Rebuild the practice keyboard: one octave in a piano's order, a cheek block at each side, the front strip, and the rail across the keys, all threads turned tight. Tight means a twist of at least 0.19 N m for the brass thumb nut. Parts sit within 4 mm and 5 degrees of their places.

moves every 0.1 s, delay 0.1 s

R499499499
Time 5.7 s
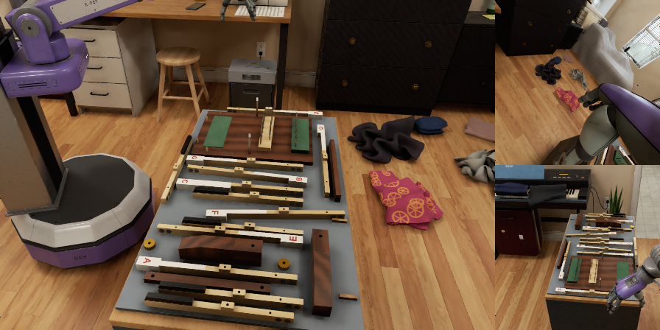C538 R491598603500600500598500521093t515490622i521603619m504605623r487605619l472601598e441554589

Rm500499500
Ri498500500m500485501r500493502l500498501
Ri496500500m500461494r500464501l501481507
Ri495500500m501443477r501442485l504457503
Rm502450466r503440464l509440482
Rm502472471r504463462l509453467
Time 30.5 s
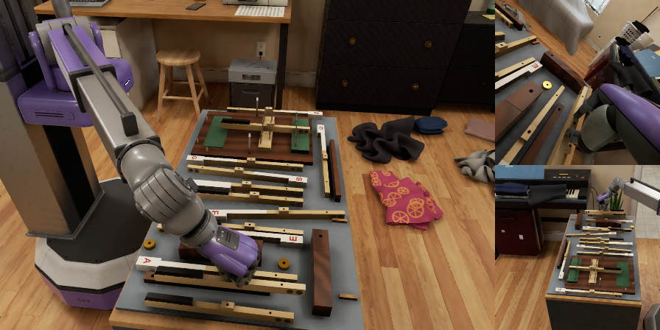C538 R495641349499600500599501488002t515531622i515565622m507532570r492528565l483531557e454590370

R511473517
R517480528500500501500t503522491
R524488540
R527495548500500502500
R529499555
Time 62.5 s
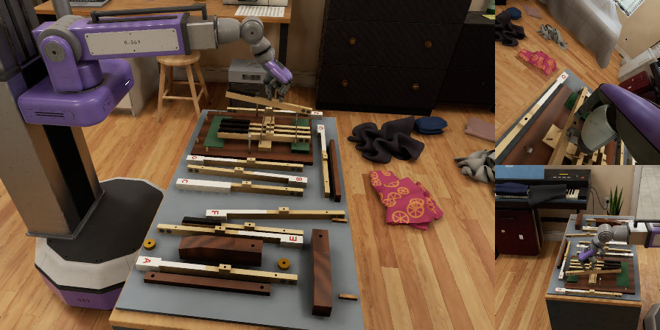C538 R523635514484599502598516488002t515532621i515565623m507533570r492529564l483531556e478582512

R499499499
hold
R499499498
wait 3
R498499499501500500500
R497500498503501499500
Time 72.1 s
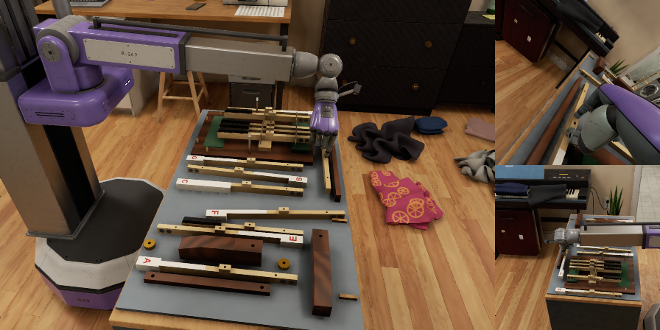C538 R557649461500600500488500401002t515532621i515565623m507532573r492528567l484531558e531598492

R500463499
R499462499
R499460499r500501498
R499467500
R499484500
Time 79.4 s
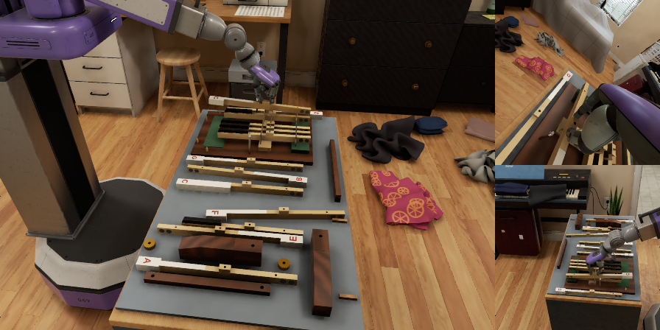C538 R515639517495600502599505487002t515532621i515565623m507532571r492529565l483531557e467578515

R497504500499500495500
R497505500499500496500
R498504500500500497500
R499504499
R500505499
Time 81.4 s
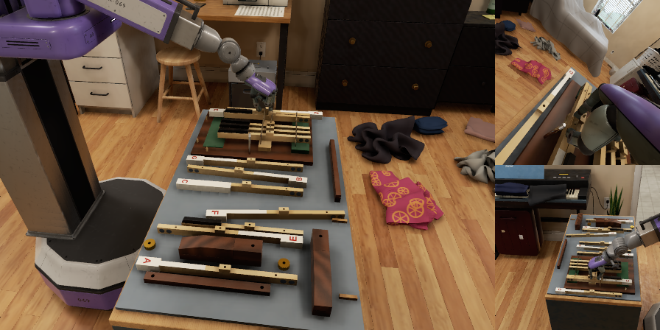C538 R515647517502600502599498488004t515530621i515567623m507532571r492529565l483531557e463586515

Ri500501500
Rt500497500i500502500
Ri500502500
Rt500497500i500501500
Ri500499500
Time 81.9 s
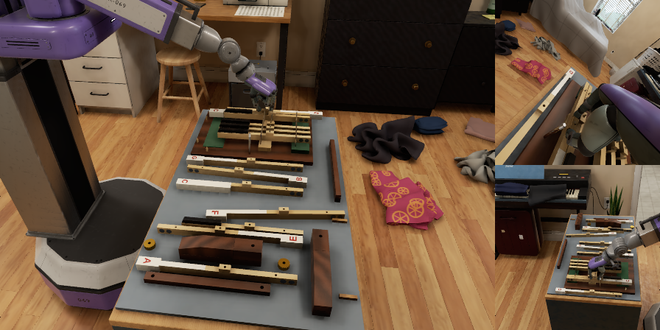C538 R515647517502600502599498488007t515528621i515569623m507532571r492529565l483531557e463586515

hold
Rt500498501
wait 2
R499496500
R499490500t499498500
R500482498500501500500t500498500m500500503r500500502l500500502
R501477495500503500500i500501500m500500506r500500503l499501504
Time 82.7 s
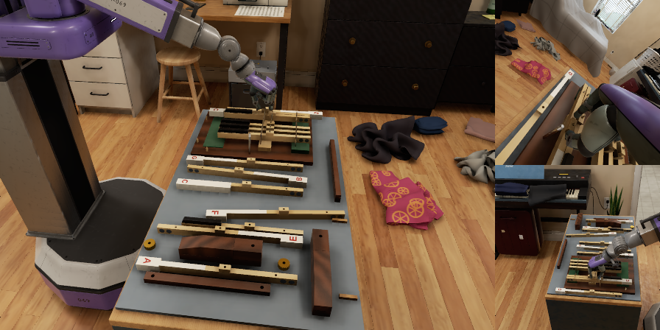C538 R514645517502600502599498487009t515526622i516568623m507532570r492529565l483531557e463585515

R504476485500509500500i499502500m500502510l499500506
R506479473500517500500m500502507r499502508l500500509
R508486458500527500500l500500506
R508492445500535500500i500501500m499501503r499502506l500501504
R505497436499541500500m499501503r500501503l500501502
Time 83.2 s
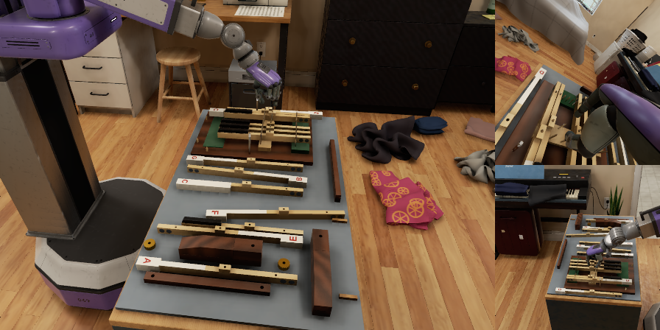C538 R517635504502600502591499458012t515525622i515570623m507534580r492530574l482532566e465576512

R500499433499545500500m500501503r500501503l500501502
R493499433499548500500m500501503l500500504
R487499436499550501500m500501503
R481500441499551501500m500501503
R476500447499551501500m500501502
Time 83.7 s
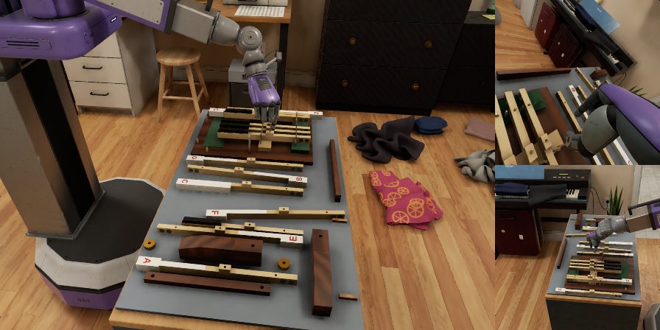C538 R515635470502600501530500405013t515525622i515570623m507535585r491532578l482532570e477576499

R473500454499551501500
R472500461500551501500
R473500470500551501500
R473500476500552502500
R477500483500551502500
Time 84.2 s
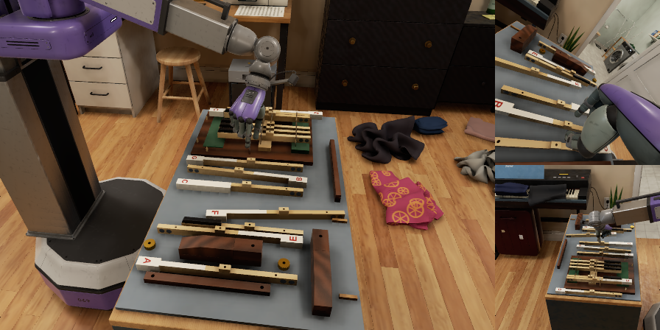C538 R501635450502600500442501418013t515525622i515570623m507536586r491532578l482532571e489576482

R481500488501551501500
R487501493501550501500
R492503497501547501500
R497509499501540501500
R499515499501531500500
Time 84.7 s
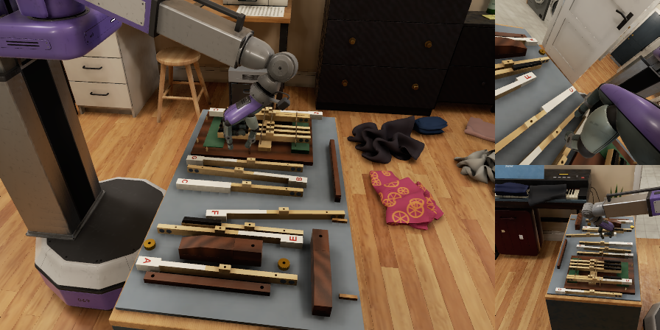C538 R494635445500600499400500492013t515525622i515570623m507536586r491532578l482532571e498577462

R500520500501519500500
R500521500501510500500
R500518500
R499513500
R499506500
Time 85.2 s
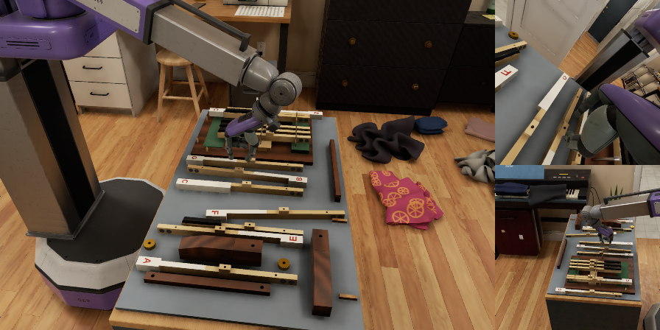C538 R494645445500600500402500518013t515525622i515570623m507536586r491532578l482532571e500586454

hold
hold
R499505499
R499511499
R499513499
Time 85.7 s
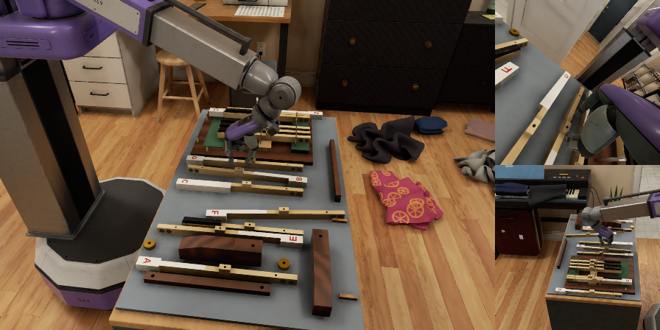C538 R494648445500600500402500517013t515525622i515570623m507536586r491532578l482532571e500588453

R499510499
R500508500
R500508500
R499507500
R499504500
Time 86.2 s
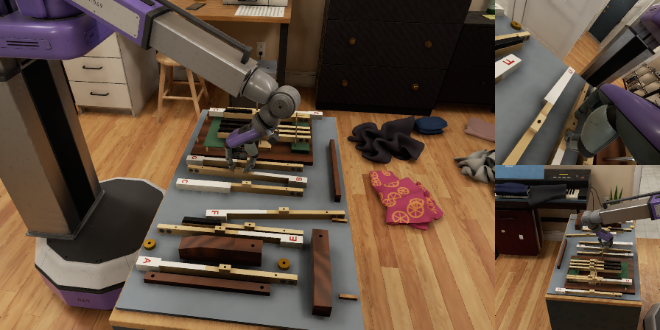C538 R494653445500600500401500517013t515525622i515570623m507536586r491532578l482532571e501593453

R499502500
hold
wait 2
Rt500503501i500497500
Rt500504501i500496500
Rt500504500i500495499
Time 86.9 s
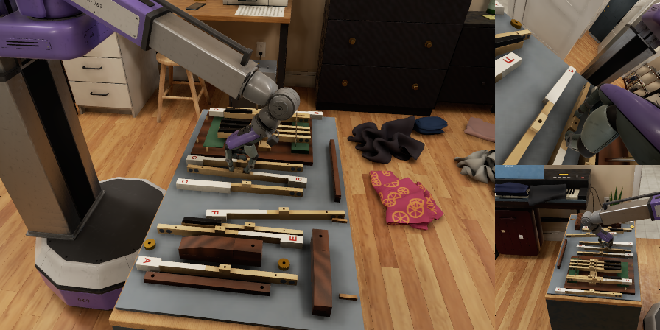C538 R494654445500600500401500517012t515526622i515569623m507536586r491532578l482532571e500594453

Rt500506500i500499500
Rt501506498i501494499
Rt501513496i502486498m500499497r500499496l501500497
Rt502519493i503478495m500498496l502499496
Rt502518493i503479495m500498496r500499496
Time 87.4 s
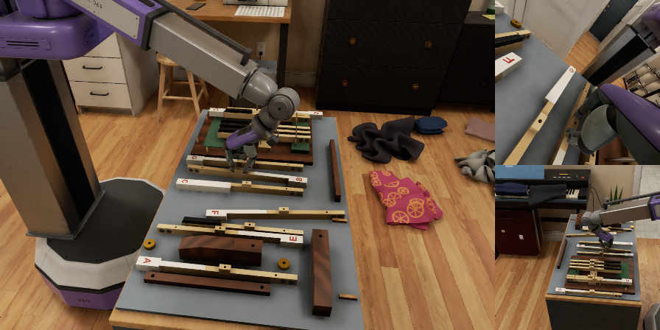C538 R494654445500600500401500517004t515531621i515566623m507535585r492531577l482532569e500594453

Rt502521492i503479494m500498496r500499496l502500496
Rt502521492m500498496r500499496l502499496
Rm500499496r500499496l501499496
Rm500499496r500499496l501499496
Rm500499496r500499496
R500497500m500499496r500499496l500500497
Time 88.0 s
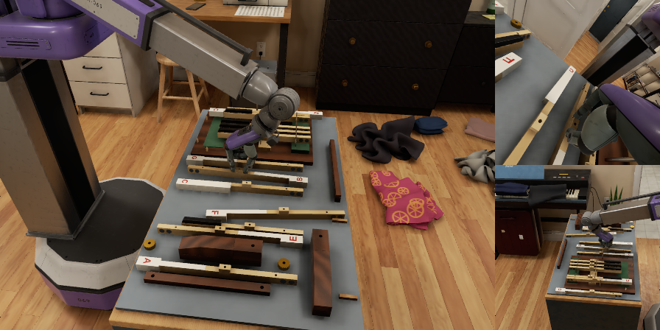C538 R494654445500600500401500517003t515531622i515564622m507533578r492530571l484530562e500595453

R500492500m500499496r500499496
R499483500
R499475500t502521492m500500497r500500496l500501499
R499468500
R499464500
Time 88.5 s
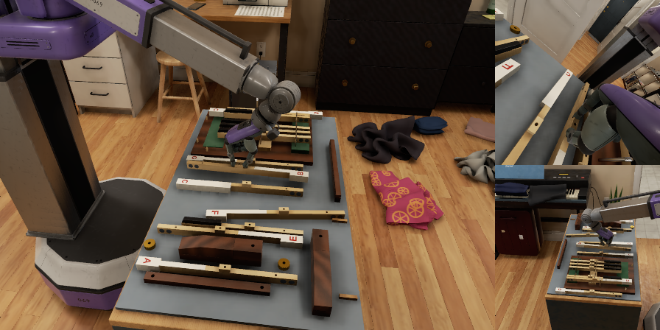C538 R494648445500600500401500517002t515531622i515564622m507532573r492528566l483530558e500589453

R499463498500498500500t503521492m500501498r500500497l501500500
R499465497500494500500
R498472493500486500500
R498480489500477499500
R500489486500468499500
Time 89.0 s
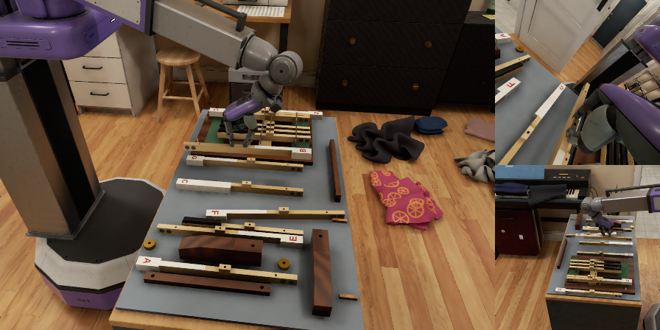C538 R494631443501600500400501507003t515531622i515564622m507533570r492528564l483531556e499574455

R502495484500461499500
R506498485500456498500
R511499487500455498500
R515500493500455498500
R519500498500454498500
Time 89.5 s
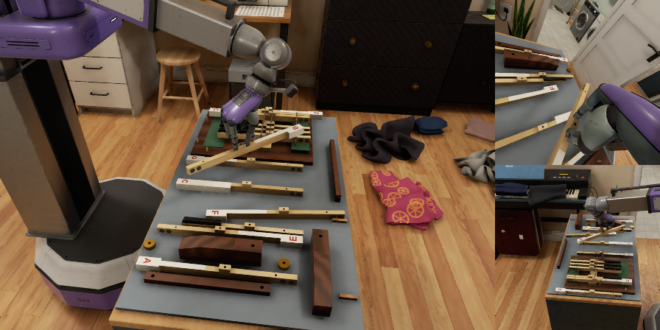C538 R496628436502600503419504442003t516531622i515564622m507533570r492528564l483531556e493570463

R521500504500454498500
R522500510501455499500
R522500517501455499500
R522499522502454499500
R519499528502454499500
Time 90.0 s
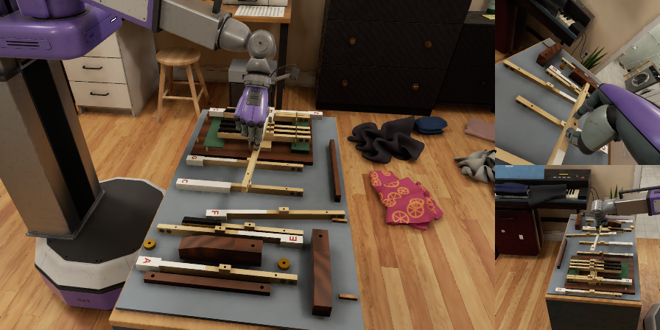C538 R507628439500600506487506401003t516531622i515564622m507533570r492528564l483531556e484569472

R517500533502455499500
R513500539502455499500
R509499543502454500500
R503499546502454500500
R498500547502455500500
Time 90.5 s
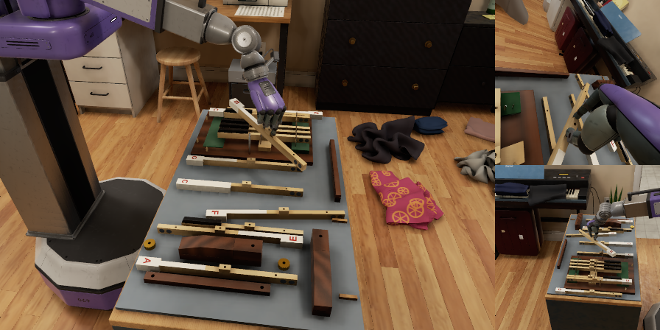C538 R515628457492599507564510423003t516531622i515564622m507533570r492528564l483531556e475568480

R494502544502459500500
R493506540502464501500
R493510530501473500500
R494513519501483500500
R496512509501491500500
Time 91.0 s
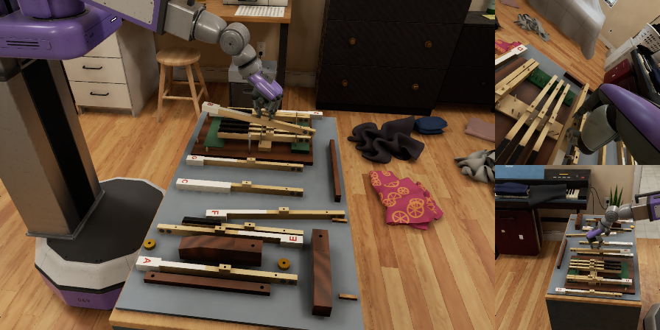C538 R513630478488599501597512480003t516531622i515564622m507533570r492528564l483531556e468569485

R499510503
R499506500
R499502500
R499499500501500500500
hold
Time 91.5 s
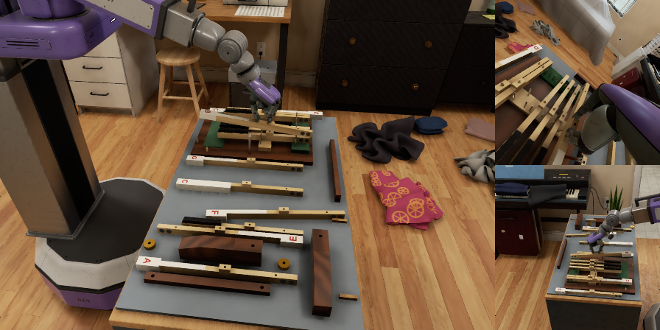C538 R512635480488599500599512488003t516531622i515564622m507533570r492528564l483531556e467573485

hold
hold
R499500499
R499501499500501499500
R499502499
R499504500
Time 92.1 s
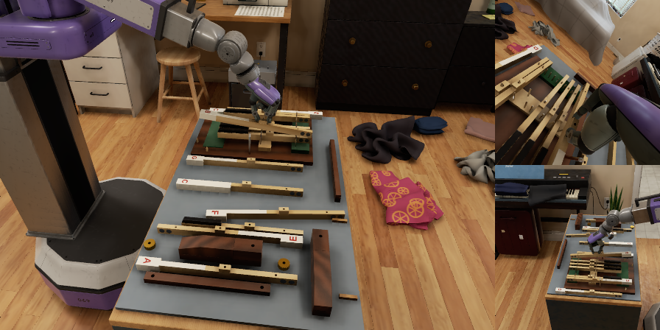C538 R512635480488599501599512488003t516531622i515564622m507533570r492528564l483531556e467573485

R499505500
R499505500
R499504500500500498500
R498504500500500496500
R497504499499500495500
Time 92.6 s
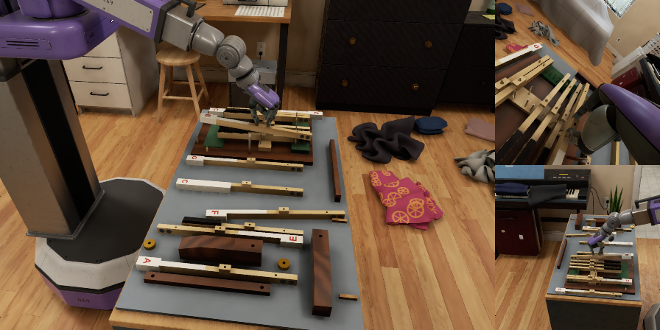C538 R511638480490599501599510488003t516531622i515564622m507533570r492528564l483531556e466576485

R496505499499500494500
R497505500500500494500
R497505500500500494500
R498505500499500496500
R499505500
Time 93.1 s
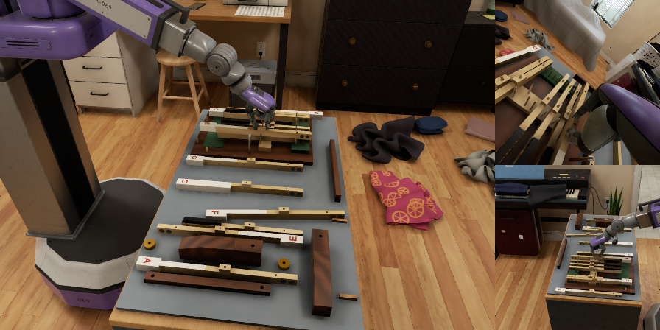C538 R510641480500600500599500488003t516531622i515564622m507533570r492528564l483531556e461580486

R500505500
R499505500
R499505500
R500505500
R500505500
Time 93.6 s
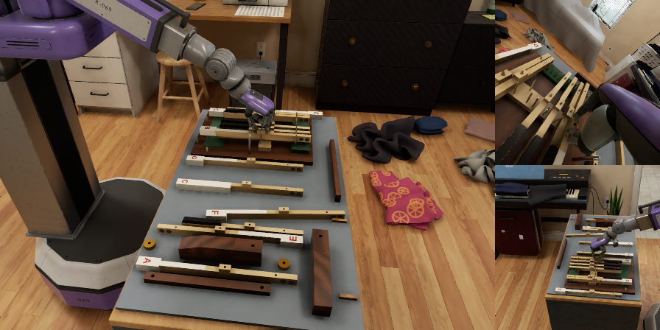C538 R510644480501600499599499488003t516531622i515564622m507533570r492528564l483531556e460583486

R500505499
R500505499
R499505500
hold
R500501500
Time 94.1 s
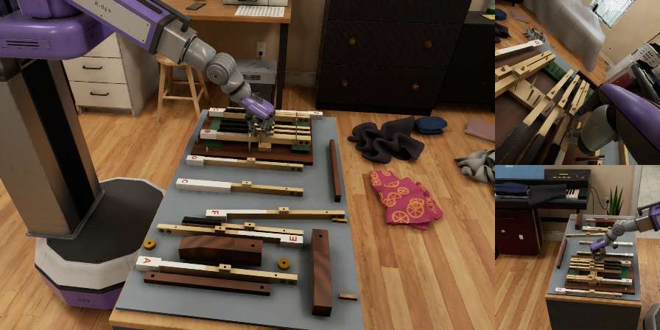C538 R510647480501600499599499488003t516531622i515564622m507533570r492528564l483531556e460586486

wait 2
Rt502519493i503482495l500500501
Rt500509497i501492498r500500499
Rt500499500i500501500r500500501l501500500
Rr500500501l501500500
Rt500499500r500500499
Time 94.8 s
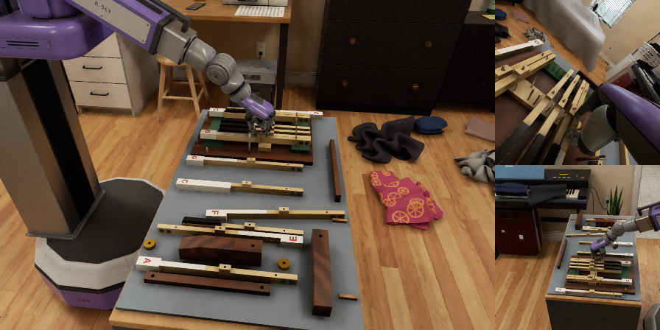C538 R510647480501600499599499488005t515529622i515565622m507533570r492528565l483531556e461586486

Rt500499500i500501500r500500499
Rt500498500i500502500
Rt500495500i500505500m500500503r500500502l500500502
Rt500495500i500506500m500502505r499501506l499500508
Rt500495501i500506501m500502507l499500507
Rm499502511r499502509l500502509
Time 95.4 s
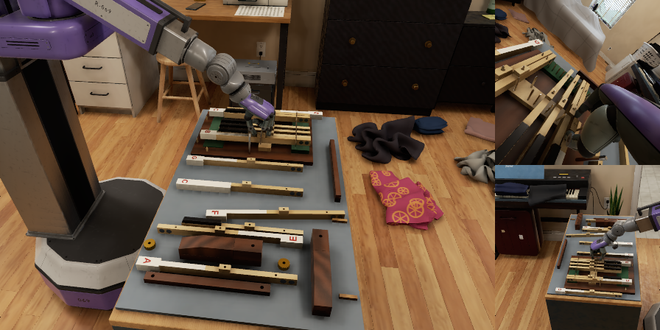C538 R510647480501600499599499488012t515525621i515570622m507534574r492529569l482530561e461586486

R499497500
R499493500i500501500m500501504r500502504l500501506
R500487499t500501500m500501503r500501503
R500480497i500499500m500501503l500501502
R499477490t500502500i500498500l500501502
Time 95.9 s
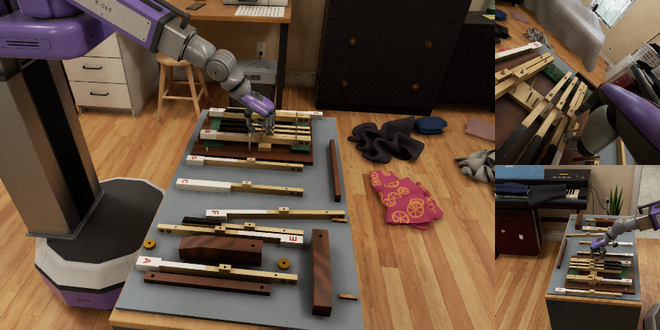C538 R510644480501600499599499488017t515523622i515573623m506536584r492531577l482532569e460584486

R498478480i500498500m500501502
R497482466
R494489453i500499500m500500501
R491495444
R488498439500500500500
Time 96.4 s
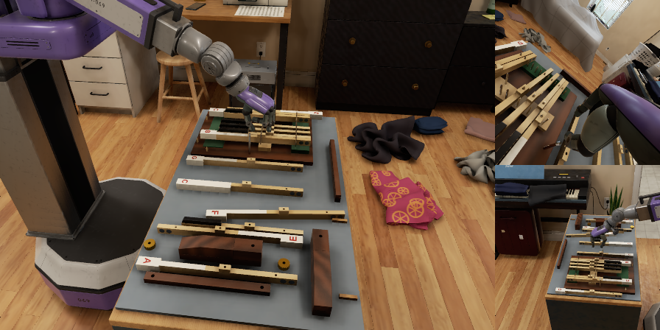C538 R509635464501600500599499488014t515524622i515571623m506536587r492531578l482532570e459576475

R485500439
R483502441
R483507450
R486513463
R491519477500500501500
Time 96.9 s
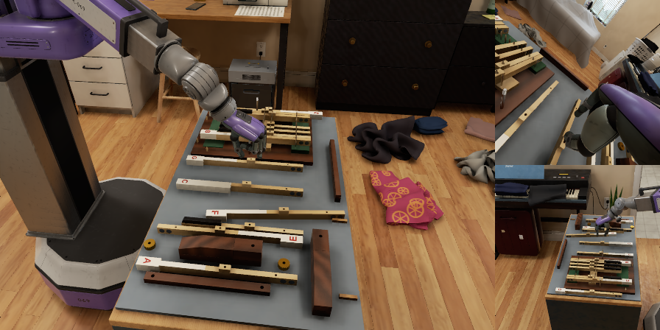C538 R501637435501600500599499488014t515524622i515571623m506536587r492531578l482532570e454577450

R495521488
R497518496
R499513499499500500500
R499507500
R500502500
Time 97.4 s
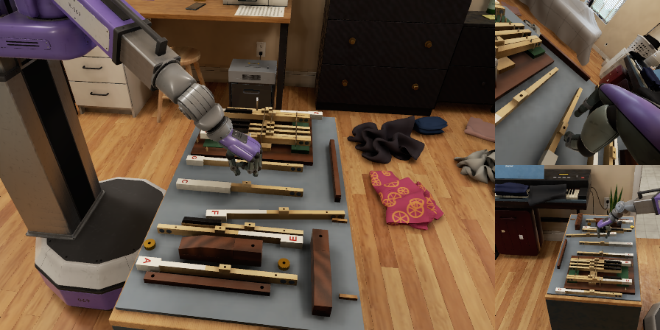C538 R499646430500600500599500488014t515524622i515571623m506536587r492531578l482532570e453585444

hold
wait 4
R500499501
hold
hold
R499506501
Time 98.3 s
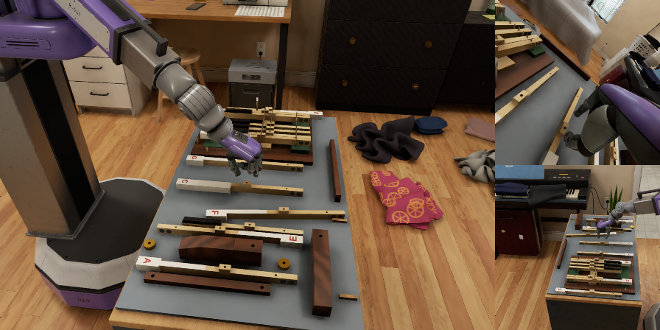C538 R499646430500600500599500488014t515524622i515571623m506536587r492531578l482532570e453586444

R498512501
R499513501
R499511501
R499510500
R500509500
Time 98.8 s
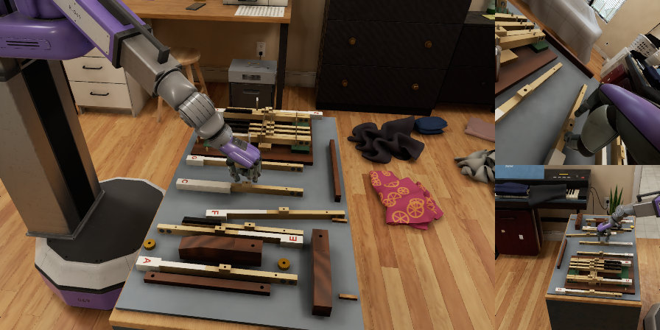C538 R499652431500600500599500488014t515524622i515571623m506536587r492531578l482532570e453590444

R500507500
R500505500
R499502500
hold
hold
hold
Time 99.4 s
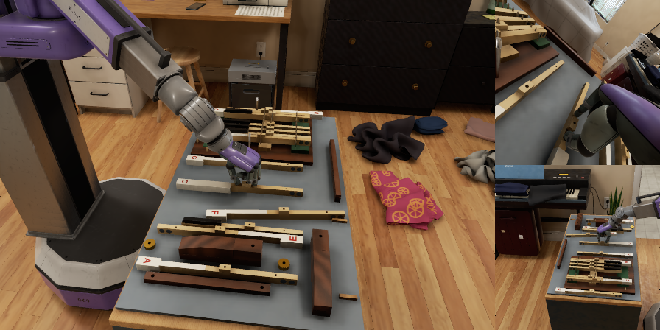C538 R499654431500600500599500488013t515525622i515571623m506536587r492531578l482532570e453593444

Rt499503500i500493499
Rt500505500i501492499
hold
Rt500506499i500502500
Rt500506499
Ri500497500r500500499
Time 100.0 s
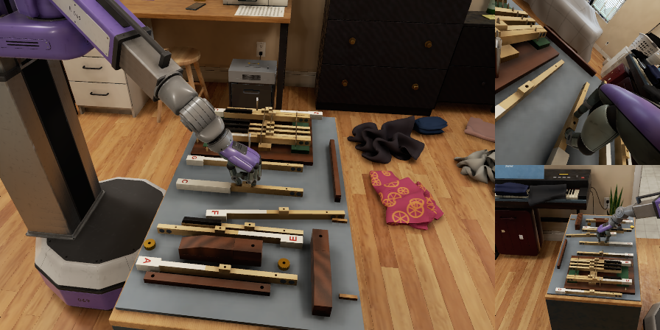C538 R499654430500600500599500488009t515528622i516568623m506536587r492531578l482532570e453592444

Rt501511497i501488498m500499496r500499496l501499498
Rt502517493i503480495m500498496l502499496
Rt502518493i503480495m500498496r500499496
Rt502519493i503480495m500498496r500499496l502499496
Rm500498496r500499496l501499496
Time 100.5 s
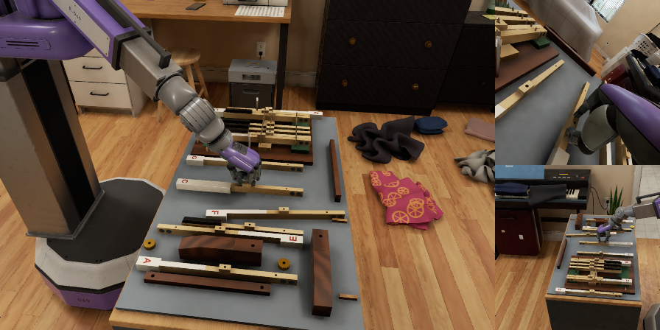C538 R499654430500600500599500488003t516532621i516565623m506534583r492530575l483531566e453593444

Rm500499496r500499496l501499496
Rt502518493m501499496r500499496l501499496
R500498500m501499496r500499496l501500497
R500494500m500499496r500499496
R500487500m500499496r500499496l500501498
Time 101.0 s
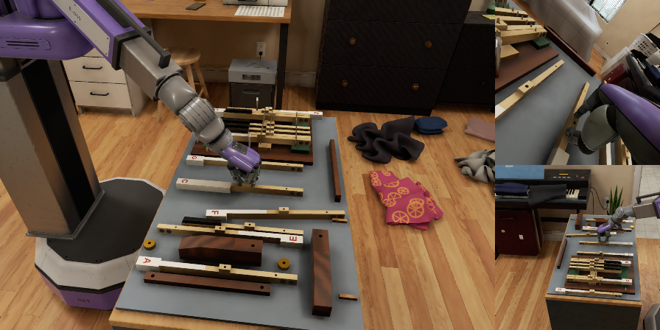C538 R499654430500600500599500488002t516532621i516565623m507532576r492529569l484530560e453593444

R499478500
R499470500m500500497r500500496l500501498
R500464500
R501463502
R502465505m500500498r500501498
